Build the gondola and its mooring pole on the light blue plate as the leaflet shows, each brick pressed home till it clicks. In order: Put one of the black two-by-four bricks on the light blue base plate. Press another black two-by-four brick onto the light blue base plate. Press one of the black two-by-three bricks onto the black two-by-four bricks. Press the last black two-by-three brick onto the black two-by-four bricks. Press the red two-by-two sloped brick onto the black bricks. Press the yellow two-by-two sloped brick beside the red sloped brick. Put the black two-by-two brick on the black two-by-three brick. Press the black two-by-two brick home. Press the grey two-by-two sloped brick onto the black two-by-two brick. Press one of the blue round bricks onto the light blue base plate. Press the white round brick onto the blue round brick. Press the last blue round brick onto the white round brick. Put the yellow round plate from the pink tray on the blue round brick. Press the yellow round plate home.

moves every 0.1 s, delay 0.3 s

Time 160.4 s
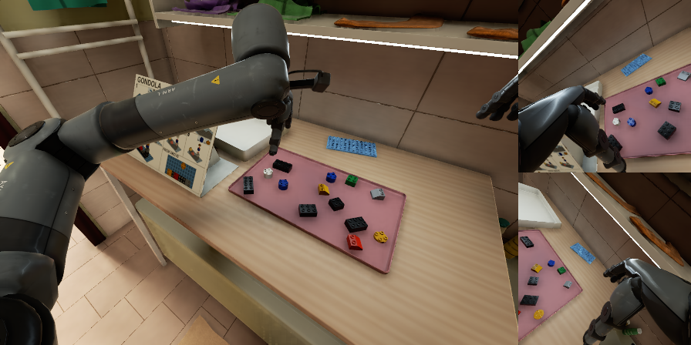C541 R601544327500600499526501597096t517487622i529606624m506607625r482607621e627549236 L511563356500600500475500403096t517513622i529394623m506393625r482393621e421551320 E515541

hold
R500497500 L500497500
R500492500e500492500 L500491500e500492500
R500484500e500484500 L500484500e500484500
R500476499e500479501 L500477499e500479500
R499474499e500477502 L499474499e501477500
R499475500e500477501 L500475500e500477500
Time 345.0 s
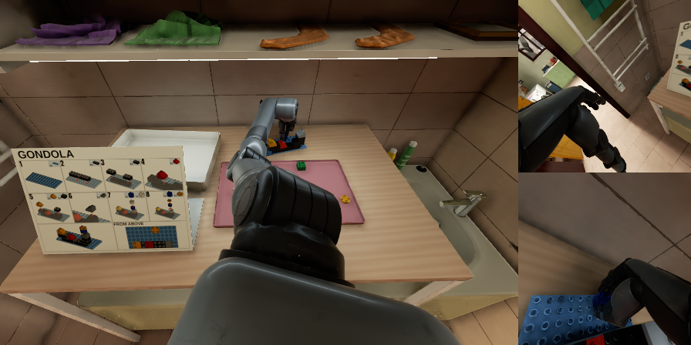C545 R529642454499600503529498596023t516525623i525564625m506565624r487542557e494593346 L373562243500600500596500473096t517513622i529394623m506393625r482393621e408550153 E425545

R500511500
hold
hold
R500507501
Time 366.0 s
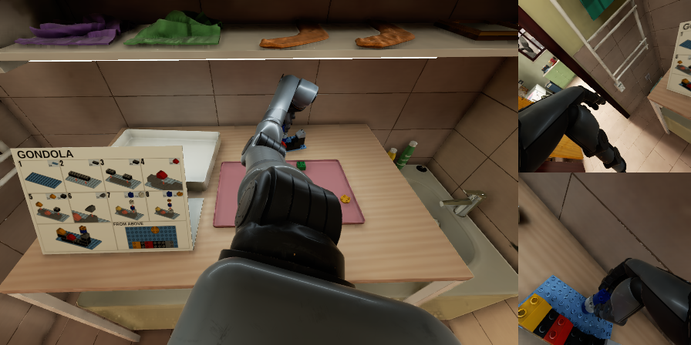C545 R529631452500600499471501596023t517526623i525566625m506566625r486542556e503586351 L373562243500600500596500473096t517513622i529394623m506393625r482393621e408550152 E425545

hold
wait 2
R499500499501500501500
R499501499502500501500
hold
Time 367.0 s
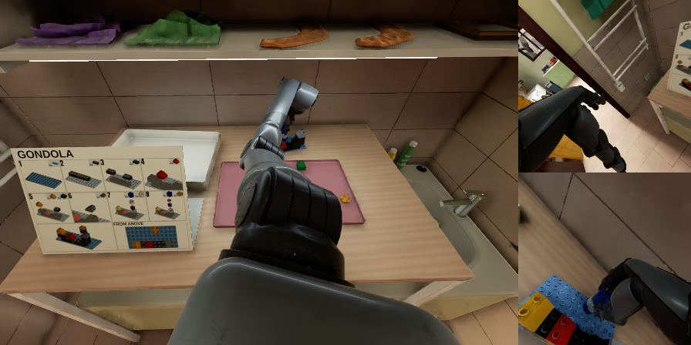C545 R529632452499600502471498596023t517526623i525566625m506566625r486542556e502587350 L373562243500600500596500473096t517513622i529394623m506393625r482393621e408550152 E425545

hold
hold
R500502500
R501505500
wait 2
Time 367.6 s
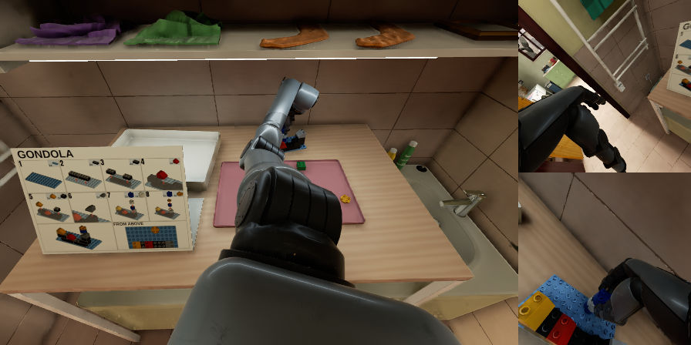C545 R529632452498600502471498596023t517526623i525566625m506566625r486542556e502588350 L373562243500600500596500473096t517513622i529394623m506393625r482393621e408550152 E425545

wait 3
R500503500
R500504500
R500506500
R500509500
R500511500
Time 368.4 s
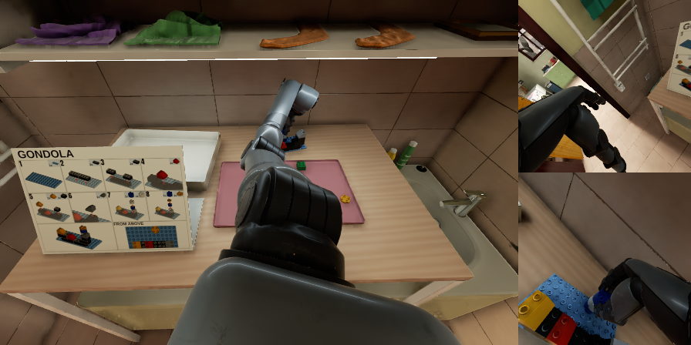C545 R529633452498600502471497596023t517526623i525566625m506566625r486542556e502588350 L373562243500600500596500473096t517513622i529394623m506393625r482393621e408550153 E425545

R500512500
R500511500
R499510500
R499507500
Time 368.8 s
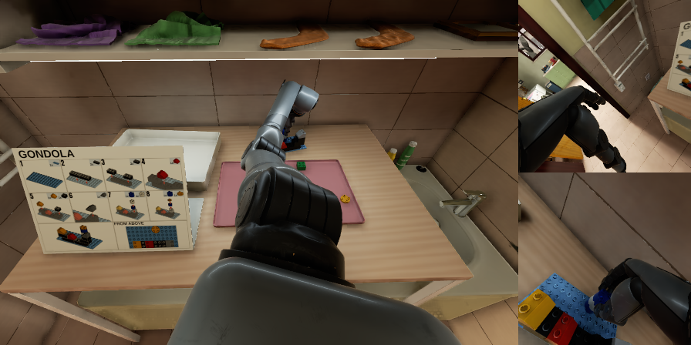C545 R529634453498600503471497596023t517527623i525566625m506566625r486542556e503588351 L373562243500600500596500473096t517513622i529394623m506393625r482393621e408550153 E425545

R499505500
R500503500
R500502500
R500501500
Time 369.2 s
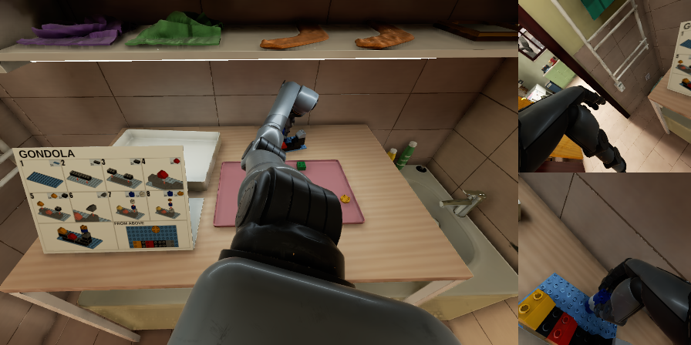C545 R529634453498600503471497596023t517527623i525566625m506566625r486542556e503588350 L373562243500600500596500473096t517513622i529394623m506393625r482393621e408550153 E425545

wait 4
Rt501514496i499492498m500492497
R500500500t500499500i500499500m500499500
Ri500501500m500501500
R500500500t500499500i500502500m500502500
R500499500t500499500i500503500m500502500
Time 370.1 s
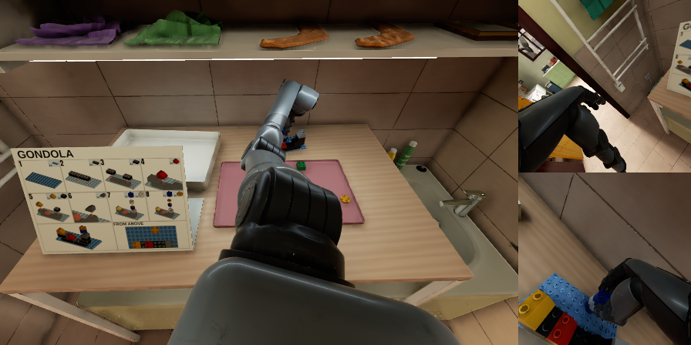C545 R529634452498600502471497596023t517526623i525566625m506566625r486542556e503588350 L373562243500600500596500473096t517513622i529394623m506393625r482393621e408550153 E425545

R500498500t500498500i500503500m500503500
R500497500t500493500i501508500m500509500r500499504
R500497500t500488500i501512500m500513500r500499505
R501494499t500485500i501516500m500516500r500499505
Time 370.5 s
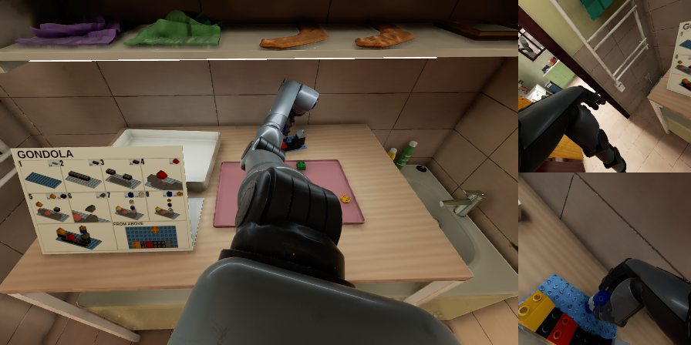C545 R529633452498600502471498596030t517523623i526570625m506569625r486542556e502588350 L373562243500600500596500473096t517513622i529394623m506393625r482393621e408550152 E425545

R502491497t500483500i502517500m500517500r500499506
R502489497t500485500i501515500m500515500r500499505
R501489497t500490500
R503488494r500500502
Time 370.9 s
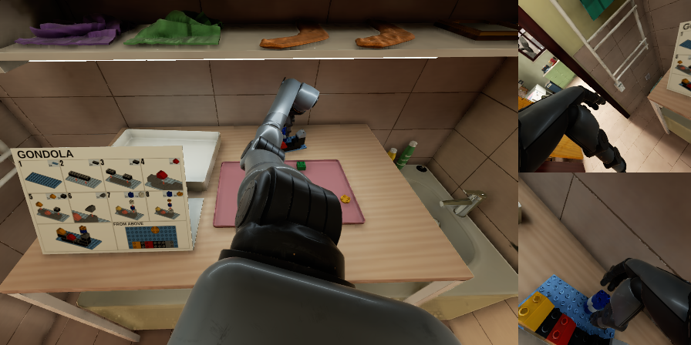C545 R529631452498600502471497596063t517507624i527587625m506587625r487541563e502588350 L373562243500600500596500473096t517513622i529394623m506393625r482393621e408550152 E425545

R504487491
R505486490
R506486491
R504489493
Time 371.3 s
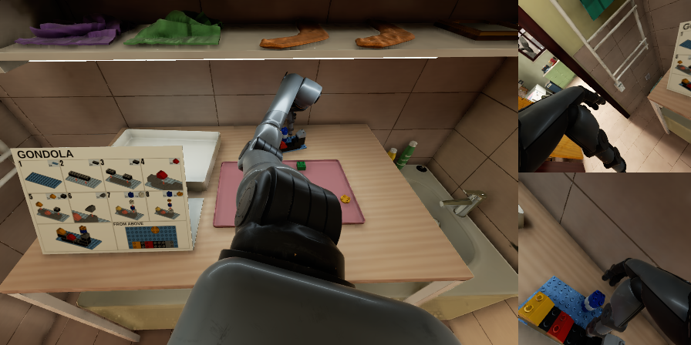C545 R530626449498600502471497596082t517497624i528596625m506596625r487540566e500588349 L373562243500600499596500473096t517513622i529394623m506393625r482393621e408550152 E425545

R502492496
R501493497
R502493498
R501495498
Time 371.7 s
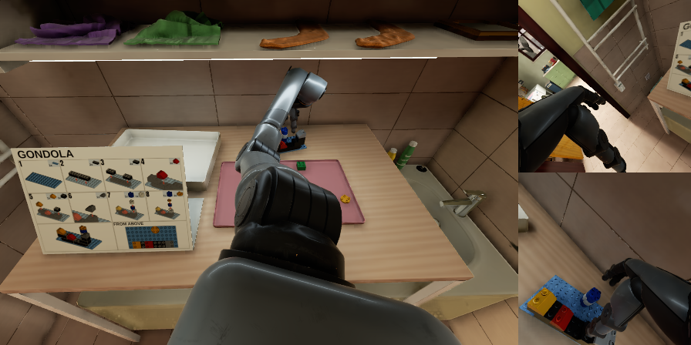C545 R532621446498600502471497596083t517497624i528596625m506596625r487540567e499589349 L373562243500600500596500473096t517513622i529394623m506393625r482393621e408550152 E425545

hold
hold
R500500500
hold
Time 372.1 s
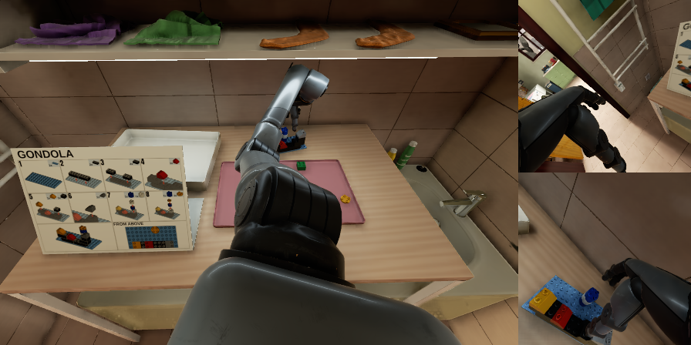C545 R533619445498600502471498596083t517497624i528596625m506596625r487540567e499589349 L373562243500600500596500473096t517513622i529394623m506393625r482393621e408550152 E425545

hold
Ri500501500
Rt500498500i500503500m500487498
Rt500494499i501506499m500463484
Rt500492499i501507499m500452461
Rt500493498i500506499m500466456
Rt500496499m500486473
hold
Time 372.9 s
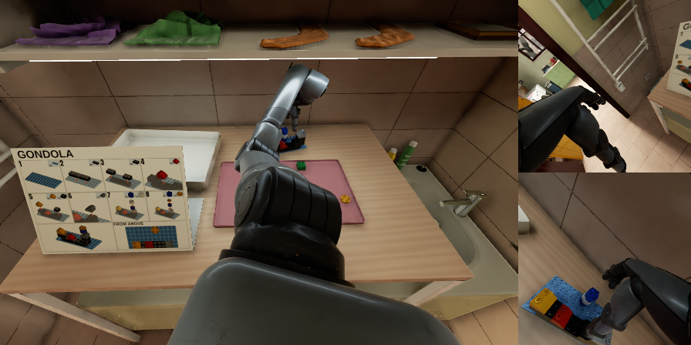C545 R533619445498600502471498596075t517493623i529601625m506568615r487540567e499588349 L373562243500600500596500473096t517513622i529394623m506393625r482393621e408550152 E425545

Rm500499494
hold
R500499499t500505501i499495501
R501498498t500510502i499489502m500500499
